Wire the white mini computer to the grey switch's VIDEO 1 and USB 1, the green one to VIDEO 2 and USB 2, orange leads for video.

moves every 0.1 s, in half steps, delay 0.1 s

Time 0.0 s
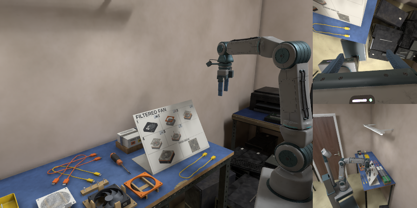C517 R587570534500600501550500586110e623516453

hold
R500494500
R500482500e500482500
R500466500e500464500
R500452500e500454500
R500448500e500456500
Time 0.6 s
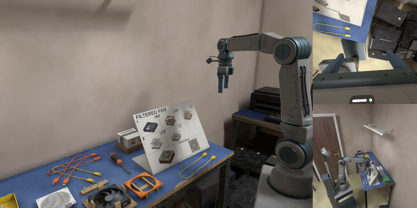C517 R587565534500600501550500586110e623512453

R500450500e500458500
R500456500e500458500
R500460500e500458500
R500468500e500458500
Re500470500
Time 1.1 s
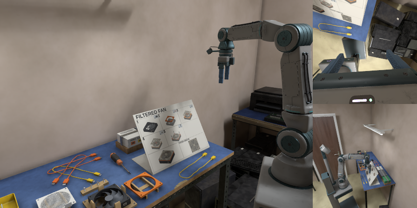C517 R587553534500600501550500586110e623501453

hold
hold
R500498500
hold
hold
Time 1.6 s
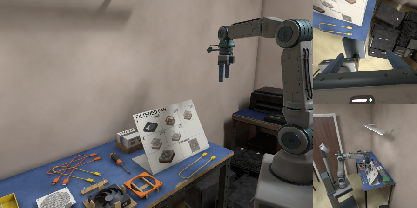C517 R587552534500600501550500586110e623497453

hold
B500500502
B500500504
B500500507
B500500509
B500500510
B500500511
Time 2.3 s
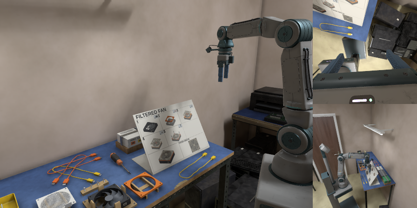C517 R585552533500600501549500587110e622497453

B500500512
B500500513
B500500514
B500500515
B500500517
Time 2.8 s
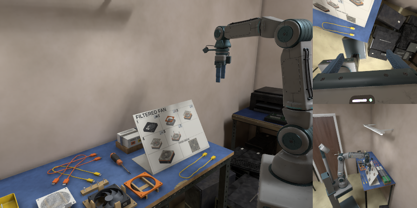C517 R581552530500600501545500589110e621497452

B500500517
B500500518
B500500518
B500500518
B500500518
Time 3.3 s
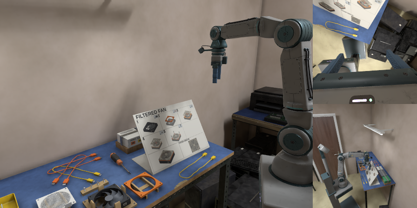C517 R574552525499600501539500592110e620497450

B500500518
B500500518
B500500517
B500500516
B500500516
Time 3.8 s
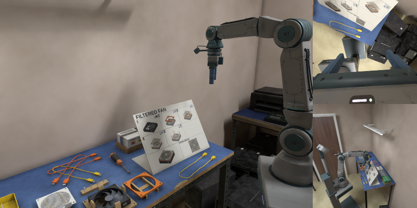C517 R568552521499600501533500594110e619497448

B500500515
B500500514
B500500512
B500500511
B500500510
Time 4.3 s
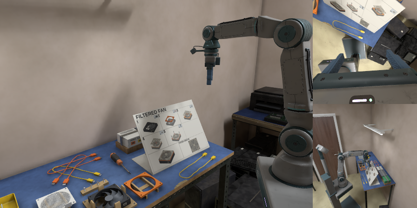C517 R564552517499600501528500596110e618497447

B500500509
B500500507
B500500505
B500500503
hold
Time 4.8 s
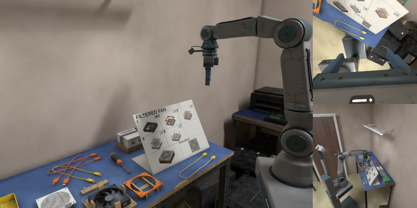C517 R561552515499600501525500597110e617497447

hold
hold
hold
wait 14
B498500500
B488500500
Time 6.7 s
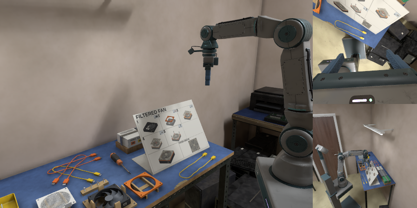C517 R561552514499600501525500597110e617497446

B475500500
B467500500
B470500500
B484500500
B496500503
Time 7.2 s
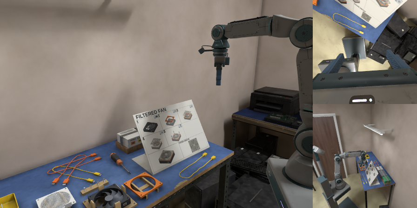C517 R574552511499600501525500597110e629497443

B502500506
B501500507
hold
hold
hold
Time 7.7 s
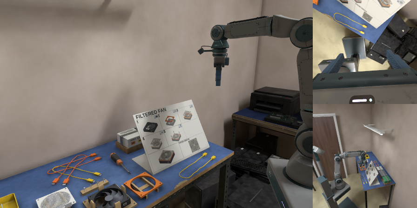C517 R572552510499600501524500597110e629497443

hold
hold
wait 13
E499500
E487501
E465503
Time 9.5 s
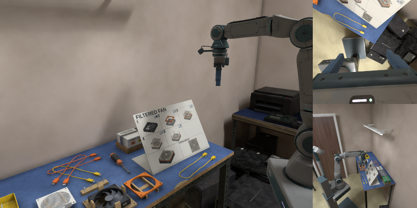C517 R572552510499600501524500597110e629497443

E435506
E405509
E377511
E355513
E339514
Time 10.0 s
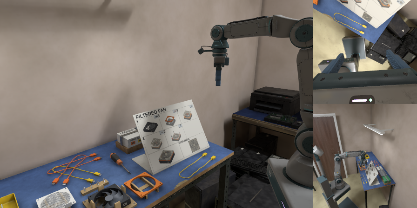C517 R572552510499600501524500597110e629497443

E332515
E332515
E339514
E354512
E376511
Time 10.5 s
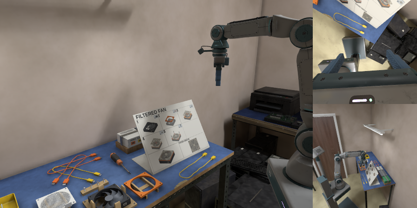C517 R572552510499600501524500597110e629497443

E404508
E437506
hold
hold
hold
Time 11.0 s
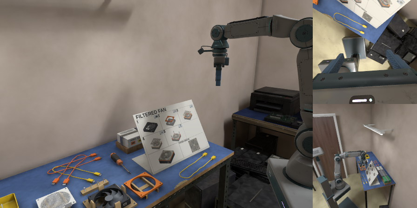C517 R572552510499600501524500597110e629497443

hold
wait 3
E506499
E524497
E552494
E583491
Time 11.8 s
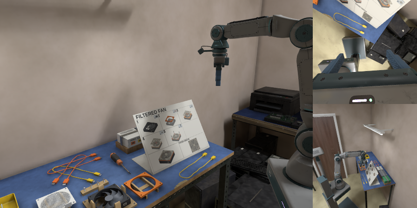C517 R572552510499600501524500597110e629497443

E613487
E637484
E654483
E663482
E662482
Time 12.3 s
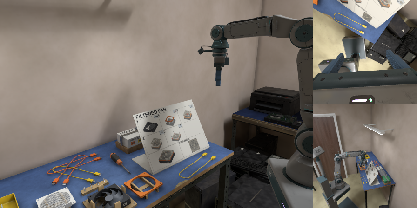C517 R572552510499600501524500597110e629497443

E653483
E636485
E611487
E580491
E546495
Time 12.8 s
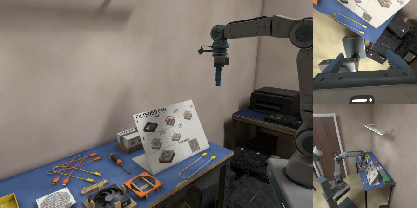C517 R572552510499600501524500597110e629497443

hold
hold
hold
hold
hold
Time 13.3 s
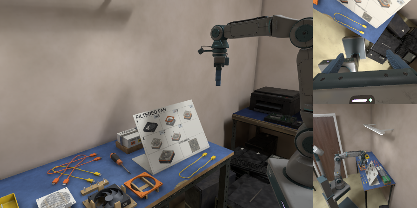C517 R572552510499600501524500597110e629497443

hold
B501500500
B508500500
B521500500
B536500500
B548500500
B556500499
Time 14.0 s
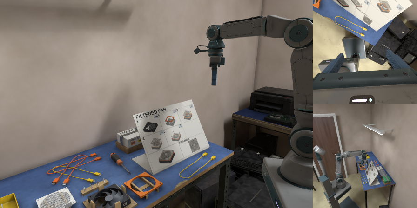C517 R565552512499600501524500597110e622497445

B561500499
B563500499
B561500500
B555500500
B546500500
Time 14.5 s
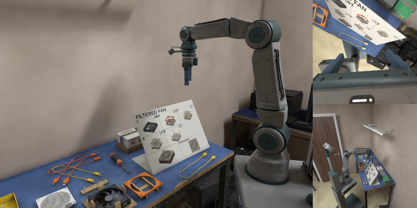C517 R534552520499600500524500597110e591497452

B535500500
B521500500
B508500501
B500500506
B499500515
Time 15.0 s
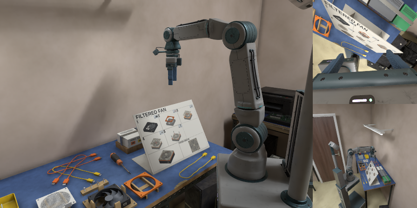C517 R518552524500600500524500597110e576497456

B500500527
B500500537
R499500498 B500500545
B500500553
R498500499 B500500560
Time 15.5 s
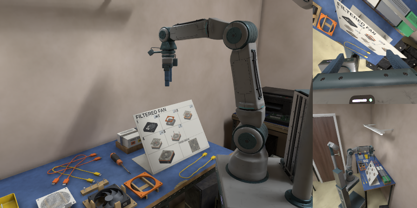C517 R511552515499600500514500599110e575497454

B500500567
B500500572
B500500577
B500500581
B500500584
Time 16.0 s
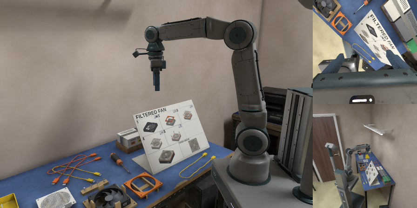C517 R496552490499600500490500599110e572497446

R500500498 B500500585
B500500585
B500500583
B500500581
B500500577
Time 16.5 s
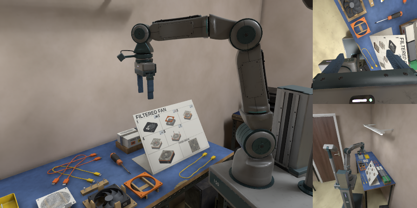C517 R486552455499600500460500592110e572497437

B500500573
B500500567
B500500561
R499500502 B500500553
B500500544
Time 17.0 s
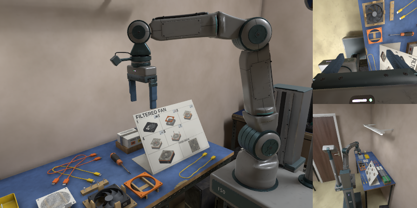C517 R486552424499600500438500578110e574497429

R501500503 B500500535
B500500525
B500500516
R499500502 B501500506
B508500501
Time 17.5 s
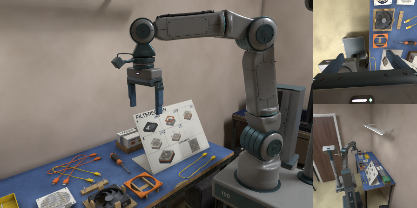C517 R489552411499600500429500570110e576497425

B521500499
B537500499
B549500499
B557500499
B560500500
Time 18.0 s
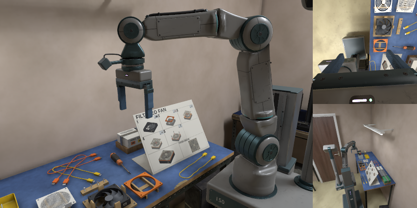C517 R479552401499600500429500570110e566497416

B558500500
B552500500
B541500500
B528500500
B512500500
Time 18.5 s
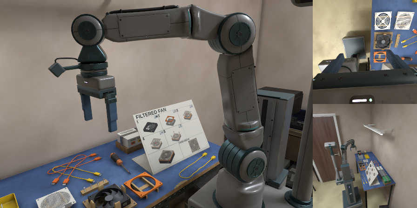C517 R458552380499600500429500570110e544497394

B502500497
B499500492
B500500484
B502500476
R499500502 B502500469
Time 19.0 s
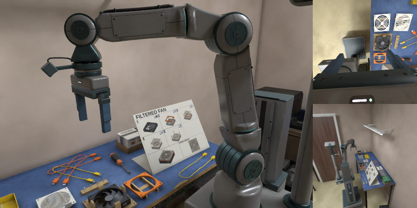C517 R456552381499600500430500572110e544497394

B503500463
B503500458
B504500452
B504499447
R501500503 B504499441
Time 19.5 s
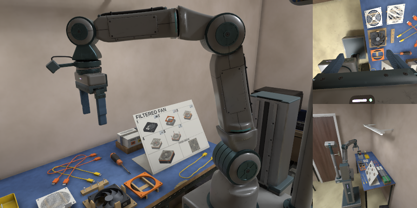C517 R452552396499600500441500581110e541497397

B504499437
B504499432
B505499428
B505499423
B506499420
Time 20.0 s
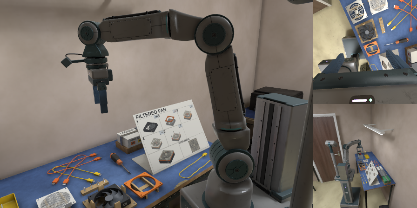C517 R451552424499600500462500592110e537497403

B506499418
B506499416
B505499414
B505499413
B506499412
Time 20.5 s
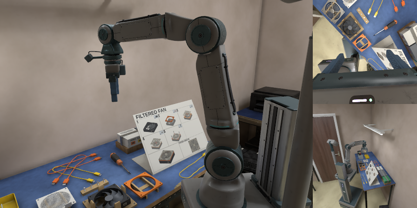C517 R460552460499600500494500600110e534497414

B506499412
B506499413
B505499414
B505499415
B505499417
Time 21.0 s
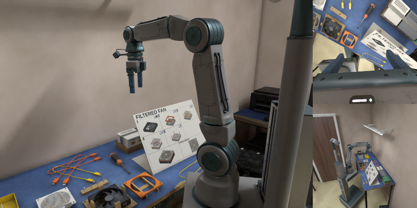C517 R480552491499600500526500597110e535497423

B506499421
B505499424
B505499428
B504499431
B504499435
